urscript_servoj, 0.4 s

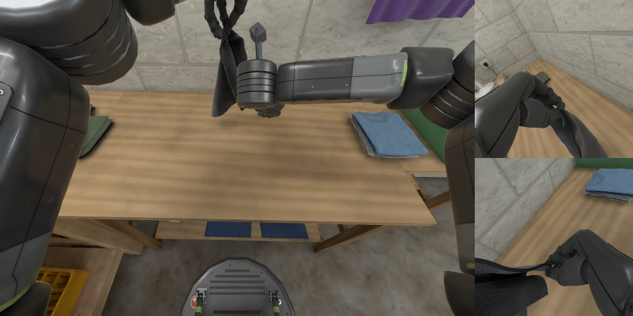R joints 112 22 -101 104 -125 92 -2, 593 -60 948, 65 36 -67, 28 -93 -24, 0, tips 15 39 125, 22 52 126, 4 50 125, -13 47 122, -27 49 109. L joints 128 -10 -102 49 69 -113 116, 620 27 1122, 34 16 -93, -31 -91 -27, 0, tips 13 -41 125, 26 -49 125, 3 -52 127, -13 -47 122, -28 -49 109. Torso joints 195. Base. Head 0 46. Camera 146 -1 1269, 58 0 -81, 0 -100 0
servoj([1.9583, 0.3758, -1.7715, 1.8178, -2.1816, 1.6134, -0.0392]) # right
rq_move(255) # right
set_thumb([0.015, 0.039, 0.125]) # right
set_index([0.022, 0.052, 0.126]) # right
set_middle([0.004, 0.050, 0.125]) # right
set_ring([-0.013, 0.047, 0.122]) # right
set_little([-0.027, 0.049, 0.109]) # right
servoj([2.2395, -0.1677, -1.7873, 0.8522, 1.2007, -1.9753, 2.0309]) # left
rq_move(255) # left
set_thumb([0.013, -0.041, 0.125]) # left
set_index([0.026, -0.049, 0.125]) # left
set_middle([0.003, -0.052, 0.127]) # left
set_ring([-0.013, -0.047, 0.122]) # left
set_little([-0.028, -0.049, 0.109]) # left
set_torso([0.195])
set_base([0.000, 0.000, 0.0000])
set_head([0.0008, 0.7988])

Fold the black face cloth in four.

servoj([1.9571, 0.3714, -1.7716, 1.8116, -2.1821, 1.6121, -0.0405]) # right
set_thumb([0.019, 0.071, 0.110]) # right
set_index([0.019, 0.032, 0.117]) # right
set_middle([0.005, 0.042, 0.121]) # right
set_ring([-0.013, 0.048, 0.122]) # right
set_little([-0.027, 0.050, 0.109]) # right
set_thumb([0.019, -0.071, 0.110]) # left
set_index([0.020, -0.037, 0.120]) # left
set_middle([0.005, -0.041, 0.122]) # left
set_ring([-0.013, -0.048, 0.122]) # left
set_base([0.000, 0.000, 0.0001])
set_head([-0.0021, 0.7985])
